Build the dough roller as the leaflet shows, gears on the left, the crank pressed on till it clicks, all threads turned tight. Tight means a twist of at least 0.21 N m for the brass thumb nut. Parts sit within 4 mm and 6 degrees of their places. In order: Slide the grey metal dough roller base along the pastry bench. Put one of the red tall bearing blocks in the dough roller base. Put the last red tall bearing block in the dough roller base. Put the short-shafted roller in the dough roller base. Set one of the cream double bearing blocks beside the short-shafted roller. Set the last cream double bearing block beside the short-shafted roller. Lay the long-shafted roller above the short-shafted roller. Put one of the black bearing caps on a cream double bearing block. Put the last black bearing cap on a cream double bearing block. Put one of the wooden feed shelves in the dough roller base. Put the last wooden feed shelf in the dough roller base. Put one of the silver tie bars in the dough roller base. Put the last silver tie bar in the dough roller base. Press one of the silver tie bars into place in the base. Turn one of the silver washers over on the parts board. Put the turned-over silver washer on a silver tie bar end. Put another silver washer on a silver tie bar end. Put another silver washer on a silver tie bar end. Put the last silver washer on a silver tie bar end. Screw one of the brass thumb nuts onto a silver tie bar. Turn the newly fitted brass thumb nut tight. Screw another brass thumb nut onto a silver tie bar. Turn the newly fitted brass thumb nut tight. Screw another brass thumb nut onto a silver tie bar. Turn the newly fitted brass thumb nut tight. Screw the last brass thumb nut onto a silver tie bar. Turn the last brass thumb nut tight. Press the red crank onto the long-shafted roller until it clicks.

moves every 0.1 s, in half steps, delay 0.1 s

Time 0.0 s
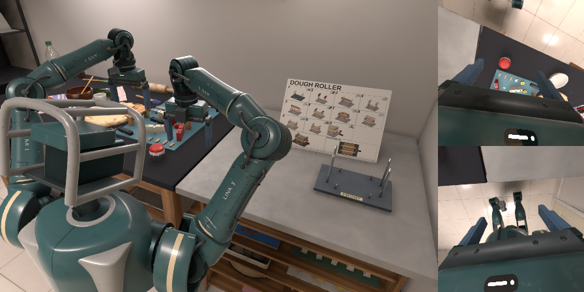C532 R478613429500600500596500471110e525576373 L425603473500600500404500528110e374573425

hold
R500496500 L500496500
R500486500e500486500 L500486500e500486500
R500474500e500472500 L500474500e500472500
R500462500e500462500 L500462500e500462500
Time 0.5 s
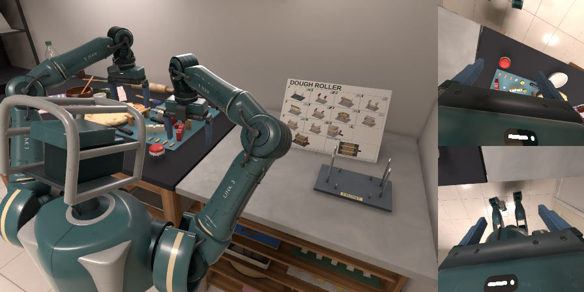C532 R478610429500600500596500471110e525575373 L425600473500600500404500528110e374572425

R500452500e497458501 L500452500e502460501
R500450500e497458501 L500450500e504458500
R500456500e500458500 L500456500e503458499
R500456500e500458500 L500456500e500458500
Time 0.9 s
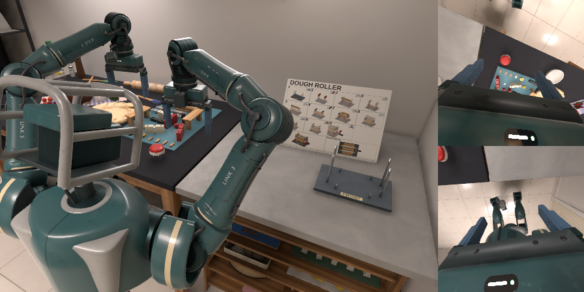C532 R478600429500600500596500471110e525566373 L425590473500600500404500528110e375564425

R500458500e500458500 L500456500e500458500
R500458500e500458500 L500458500e500458500
R500460500e500458500 L500460500e500458500
R500460500e500458500 L500460500e498458499
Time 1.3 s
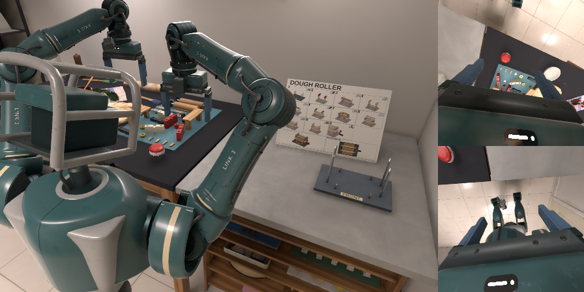C532 R478591429500600500596500471110e525557373 L425581473500600500404500528110e375555425

R500460500e500460500 L500460500e500460500
R500462500e502460501 L500462500e500460500
R500462500e502460501 L500462500e500460500
R500460500e500460500 L500460500e500460500
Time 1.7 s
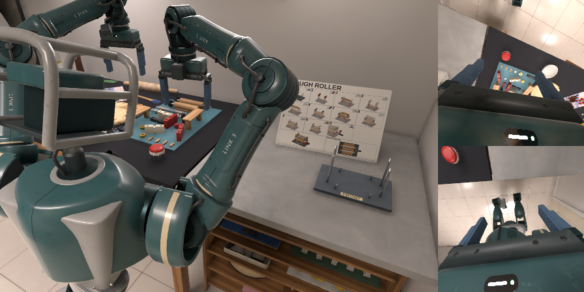C532 R478582429500600500596500471110e525548373 L425572473500600500404500528110e375546425

R500462500e500460500 L500462500e497460501
R500474500e503462499 L500474500e493460501
R500488500e504478500 L500488500e494476499
Re502494501
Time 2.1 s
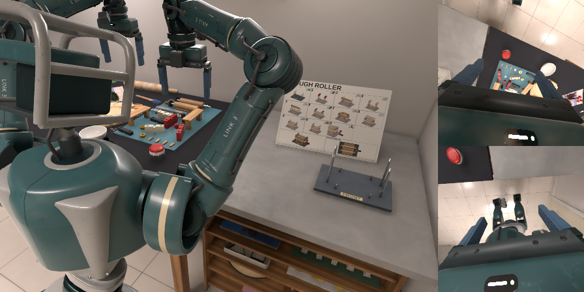C532 R478575429500600500596500471110e525539373 L425565473500600500404500528110e374537425

hold
hold
hold
R498512487500510500500 L498522517500492500460e490514519
R495530475500520500500 L493550537500482500460e481528540
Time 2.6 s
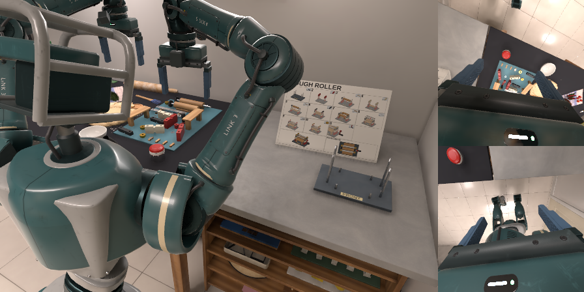C532 R478575429500600500596500471110e525539373 L425565473500600500404500528110e374536425

R495542468500528500500 L488572552500476500460e480534546
R494546465500532500500e526512487 L489578558500474500460e484532542
R492548459500536500500e534524500 L489582558500472500460e487538545
R492550459500536500500e536528506 L490584561500470500460e491540543
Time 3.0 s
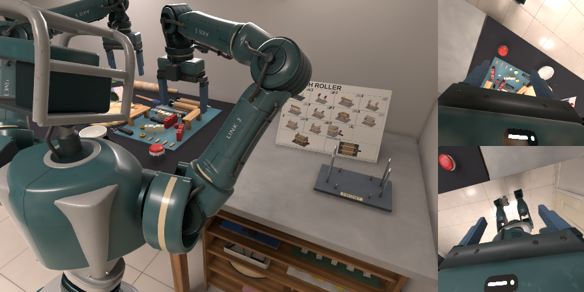C532 R477584422501600501588500453110e529540369 L423579483500600500401500512081e370543433

R492550459498534499500e529524502 L488584560500470500460e493544542
R491548461497534501500e523518499 L488582560502472501500e496546541
R492548459499534502500e522516498 L488582560503472499500e498550542
R494550460500534500500e521518500 L490584561501472498500e500552541
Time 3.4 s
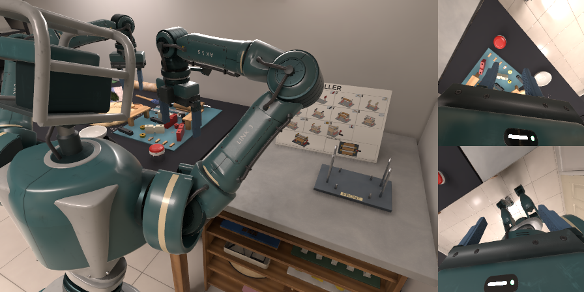C532 R475594413501600500573500432110e535545369 L421597496500600500400500490045e369552443

R493548462500534500500e518516501 L488582560500472500500e508552536
R492548459500534500500 L488582560500472500500e510558537
R492548459500534500500e507504492 L489574553502474501500e512554532
R491548461498532499500e510510503 L491564545502478501500e514542524
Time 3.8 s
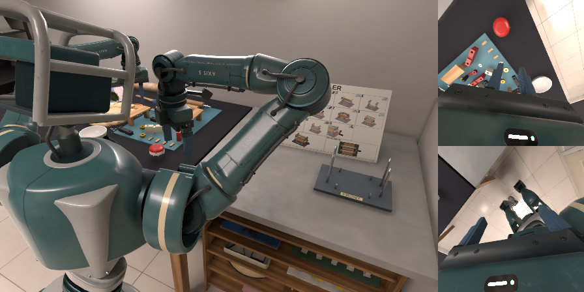C532 R474605405501600501553500415110e539547368 L419616509500600499405500469032e370564452

R494544465500530500500e507508504 L494546533500484500500e515528515
R496538470500526500500e503500495 L498530521500490500500
R496526478499520502500e498496492 L500512509
R497518485499514502500e499498493 L499504502
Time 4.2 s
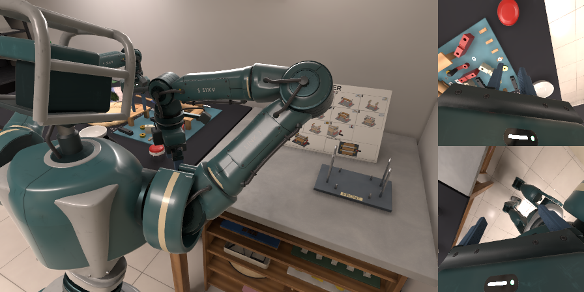C532 R472615397501600501533500406110e540548368 L417627517500600499410499457032e374571455

R498508492
hold
hold
L500500500
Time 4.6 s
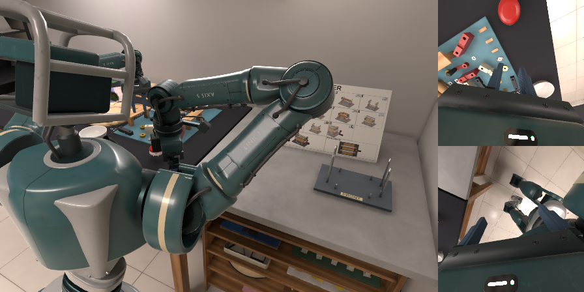C532 R472617395500600500527500404110e540548367 L417627517500600500410500457032e374572456

B500499499
B502495491
B505488476
B509480460
R506500501500500500500 B511473448
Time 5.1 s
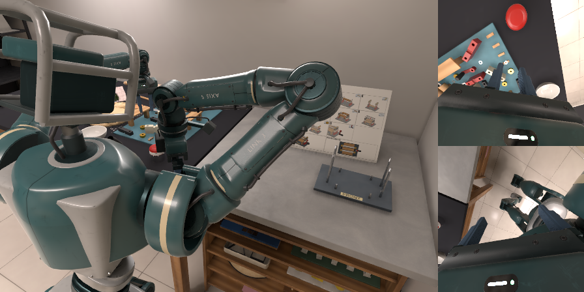C532 R476617393500600500523500403110e543548363 L428627518500600500408500461032e379572458

R504500500 B512470442
B512470442
B511473448
B509478458
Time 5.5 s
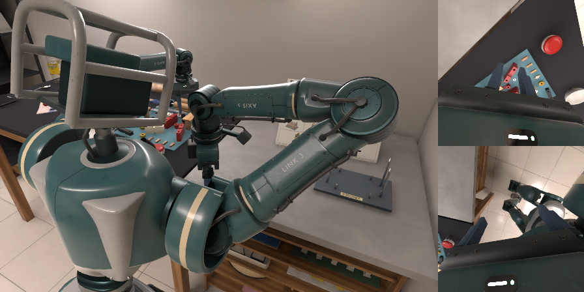C532 R494617386500600500508500400110e556548345 L465627517499600500403499476032e410572465

L499500502501498498500 B506487473
B503495488
B504495488
B509489474
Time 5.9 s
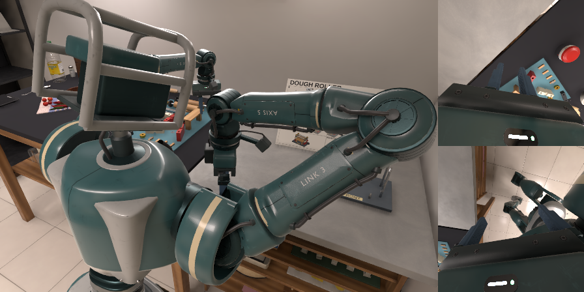C532 R504617381500600500498500400110e561548334 L487627514500600500401500484032e427572467

B516481455
L509500496 B520474442
B522472437
B521473440
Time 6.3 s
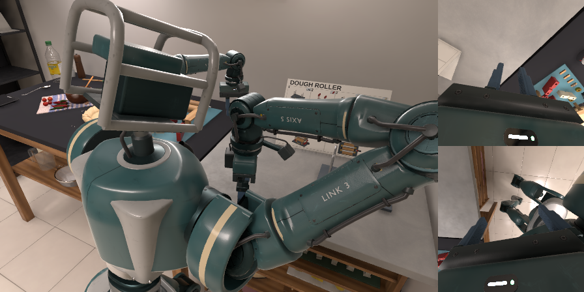C532 R518617374500600500484500401110e567548323 L520627508500600500400500498032e449572470

B518477448
R497500501 B514483461
B507491480
B504496490
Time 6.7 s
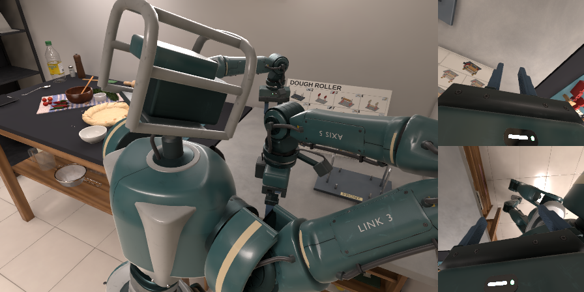C532 R532617365500600500471500404110e573548305 L553627497500600500401500512032e481572469

B508495482
B516490464
B523485448
B527481440
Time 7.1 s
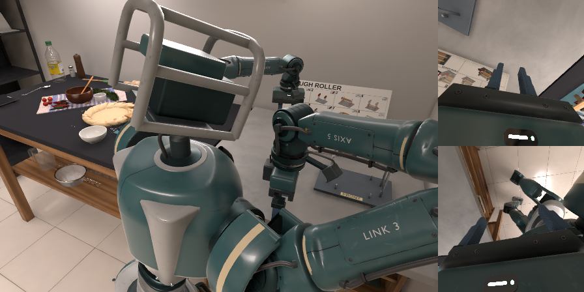C532 R538617361501600500463500407110e575548299 L568627492501600500402501520032e492572469

B528480438
B525482443
B520486453
B514491469
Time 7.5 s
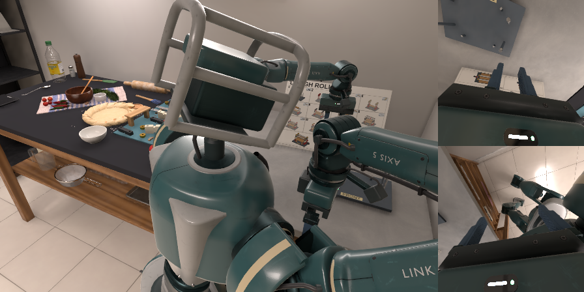C532 R552617350500600500447500415110e577548283 L605627473500600500407500537032e527572465

B506496487
hold
hold
hold
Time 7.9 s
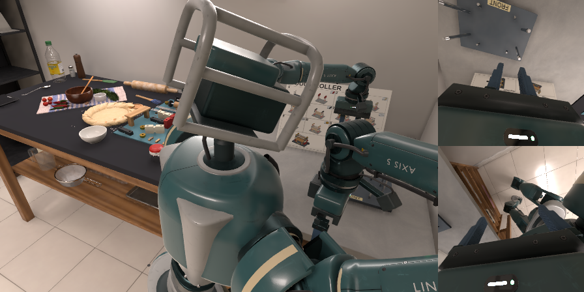C532 R554617348500600500444500417110e577548278 L612627469500600500408500540032e537572462

hold
hold
hold
hold
L487520500
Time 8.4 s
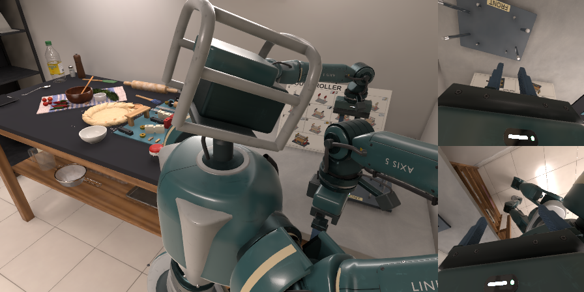C532 R554617348500600500444500417110e577548278 L612627469500600500408500540032e537572462

L474540497500498500500
L474556497e476522535
L485562499
L494570499
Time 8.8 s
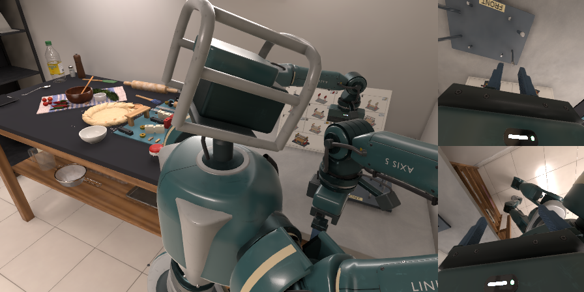C532 R554617348500600500444500417110e577548278 L607636468500600500408500539032e533573467

L498568499
L500560500
L500548500
L500536500
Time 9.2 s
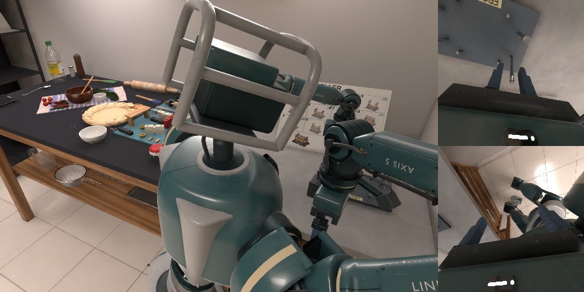C532 R554617348500600500444500417110e577548278 L607649468500600500408500539032e533580470

L500526500
L500514500
hold
L499500502
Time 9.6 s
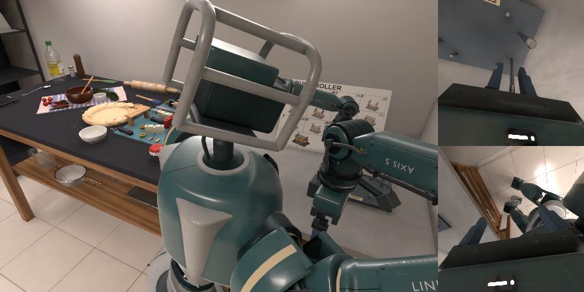C532 R554617348500600500444500417110e577548278 L607655468500600500408500539032e534583470

hold
L500500500
hold
L500500500500500500468
hold
L500500500
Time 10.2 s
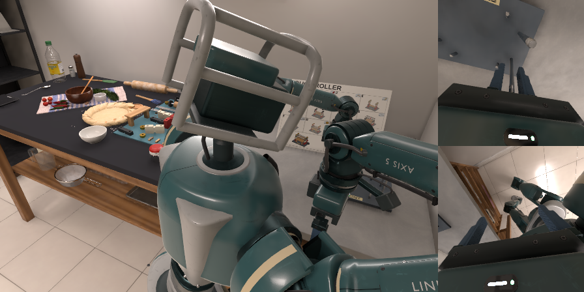C532 R554617348500600500444500417110e577548278 L607655468500600500408500539027e534583470

hold
hold
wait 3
B498501500
B494505500
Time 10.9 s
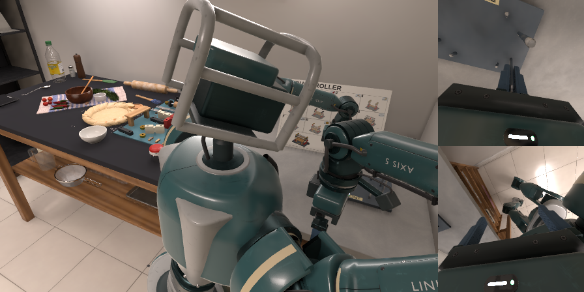C532 R554617348500600500444500417110e577548278 L607655468500600500408500539008e534583470

L500500500500500500500 B488510500
L493500501 B481515500
B474520501
B468525501
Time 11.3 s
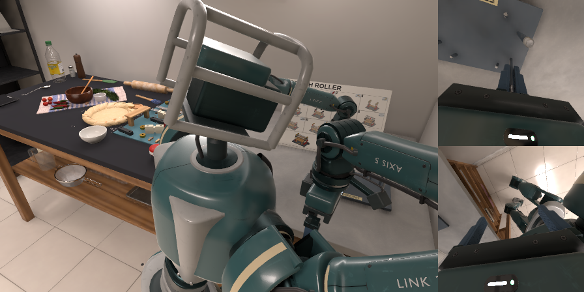C532 R550617349500600500444500417110e571548279 L605655468500600500408500540008e530583470

B463529501
B460532501
B458533500
B456535500
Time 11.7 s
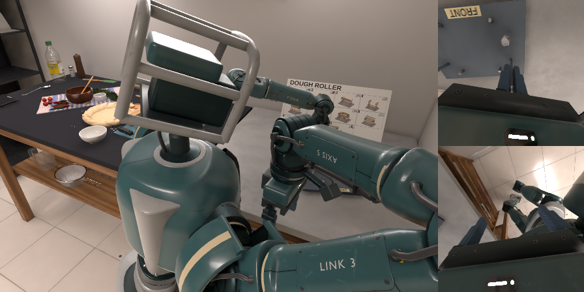C532 R530617354500600500444500417110e552548284 L585655473501600500408501540008e511583475

B453537500
B453537500
B454536500
B456534500
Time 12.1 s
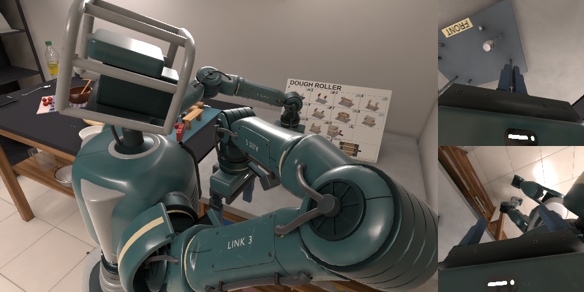C532 R506617361500600500444500417110e528548291 L561656480500600500408500540007e487583482

B459532500
B462530500
B467527500
B472523500
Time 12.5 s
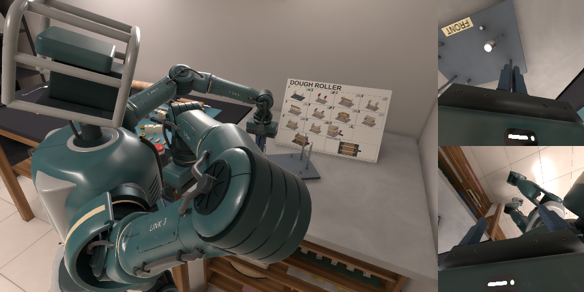C532 R484617367500600500444500417110e506548297 L538656485500600500408500540008e464583488

B478518500
B483513500
B490507500
hold
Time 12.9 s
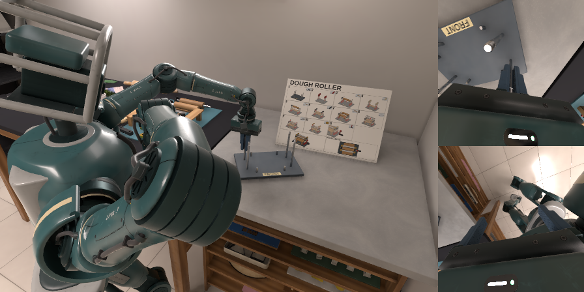C532 R470617370500600500444500417110e493548300 L525656489500600500408500540008e451583491

hold
hold
hold
hold
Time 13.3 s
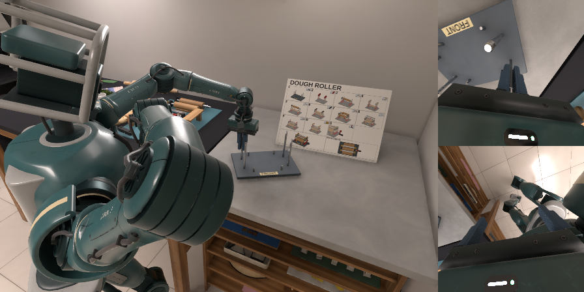C532 R470617370500600500444500417110e492548300 L523656490500600500408500539008e449583492

L482498516
L469498531
L455496546
L446496557
L447496556
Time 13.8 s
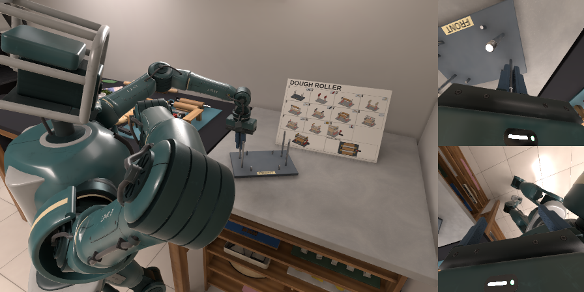C532 R470617370500600500444500417110e492548300 L520656493500600500408500540007e446583495

L446496557
L446494557e450510534
L447494560500496500500
L447494560
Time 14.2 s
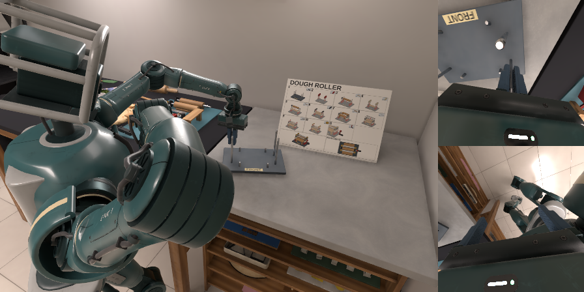C532 R470617370500600500444500417110e492548300 L512656501500600500409500541008e438584500

L449494556
L453492549
L462492541
L475492530
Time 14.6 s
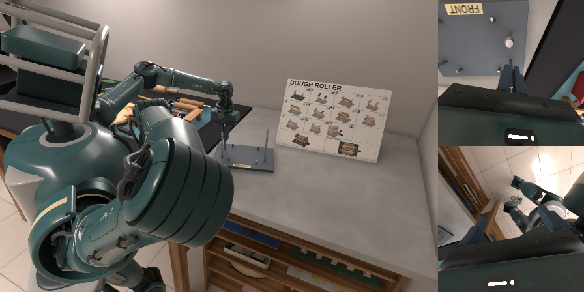C532 R470617370500600500444500417110e492548300 L505656509500600500408500540008e431585504

L482492520
hold
hold
L493496505501498498522
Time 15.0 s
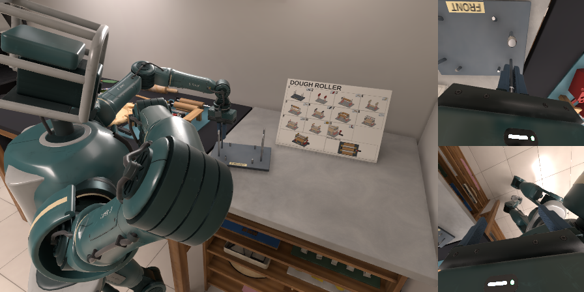C532 R469617370500600500444500417110e492548300 L503656512500600500408500539008e429585505

L497498501
hold
hold
hold
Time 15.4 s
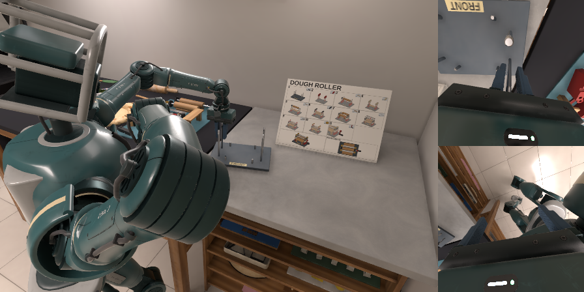C532 R469617371500600500444500417110e492548300 L502655512500600500408500539027e429585505

hold
hold
L500478500
L501456498
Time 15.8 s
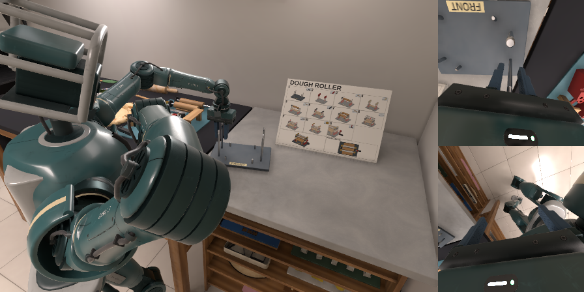C532 R469617370500600500444500417110e492548300 L502656512501600500408501539030e429585505

L500446500
L498448499
L500448500
L500448500
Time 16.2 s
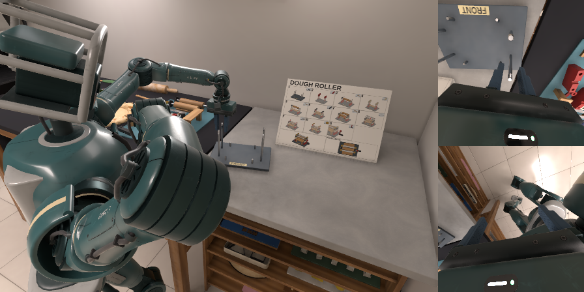C532 R469617370500600500444500417110e492548300 L502645512501600500408501539030e428581505

L500448500e503474490
L495448502
L472458514502496501500
L443472530502490501500
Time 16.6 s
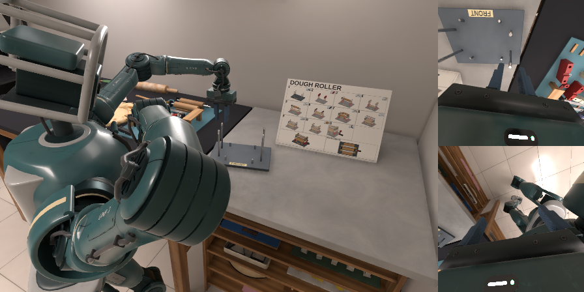C532 R469617370500600500444500417110e492548300 L502634512501600500408501539030e427576503

L421486546502484501500
L409496551503482499500
L407500550503482499500
L407500550502482501500
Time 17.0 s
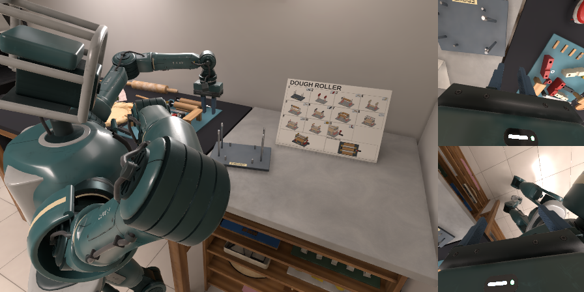C532 R469617370500600500444500417110e492548300 L486630520501600502404500529030e412577508

L409500551502484501500
L409500551502484501500e420530505
L407504550502482501500
L411514547503482499500
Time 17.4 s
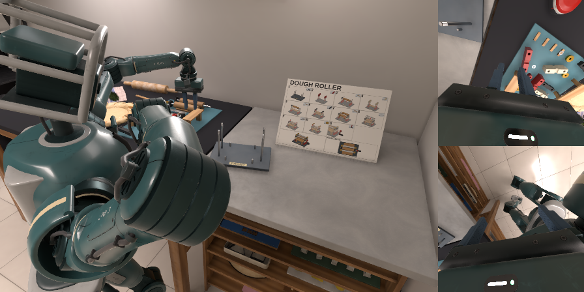C532 R469617370500600500444500417110e492548300 L466630531501600503401500517030e394584511

L432540538502488501500
L456562526502492501500
L477574513
L494572503
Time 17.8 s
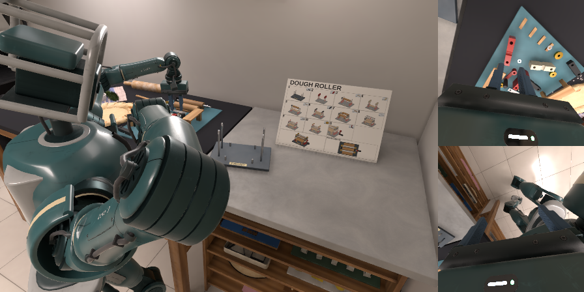C532 R469617370500600500444500417110e492548300 L451638540501600505400500507030e381594510

L500558500
L501540498
L500520500
hold
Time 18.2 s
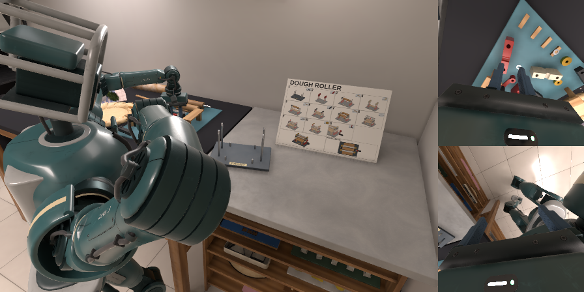C532 R469617370500600500444500417110e492548300 L450651540500600505400500506030e380597510

hold
hold
L514516503500500500504
L527532505e526498507
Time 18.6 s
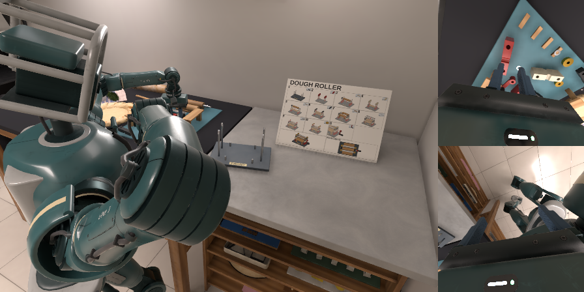C532 R469617370500600500444500417110e492548300 L451652540501600505400500506030e380597510

L521534502500502500500e519506506
L509532500
L502526501
L500524500
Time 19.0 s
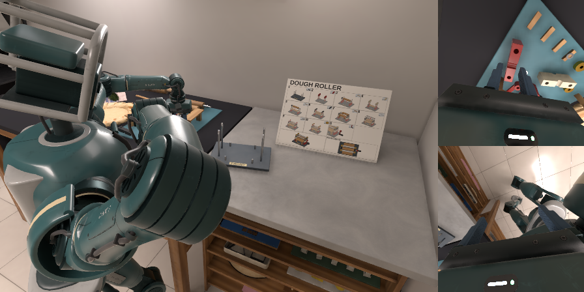C532 R469617370500600500444500417110e492548300 L454659541500600505400500507034e384597511

L500514500
hold
hold
L500500500500500500466
L500500500
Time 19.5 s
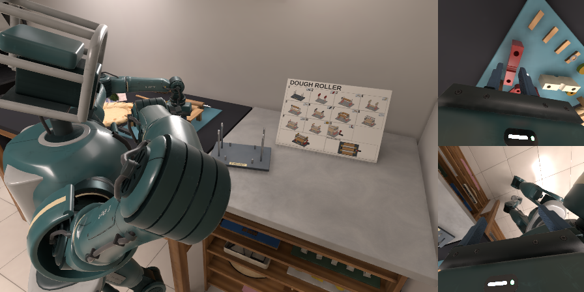C532 R469617370500600500444500417110e492548300 L454661541501600505400500507034e384598511

hold
hold
hold
hold
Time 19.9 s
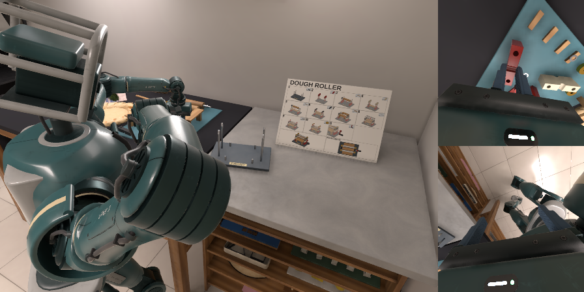C532 R469617370500600500444500417110e492548300 L454661541500600505400500507020e384598511

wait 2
L500478500
L500454500
L500432500
L502420496
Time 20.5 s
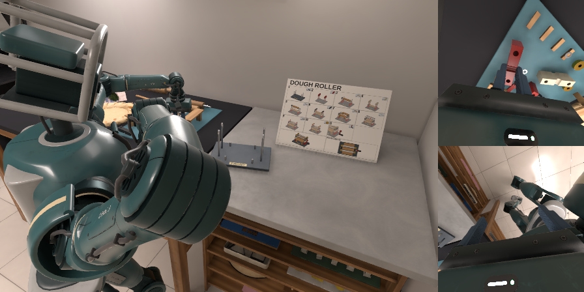C532 R469617370500600500444500417110e492548300 L454655541501600505400500507020e384597511

L518414487
L537416474500502500500
L560434460500506500500
L576460448500508500500e561458501
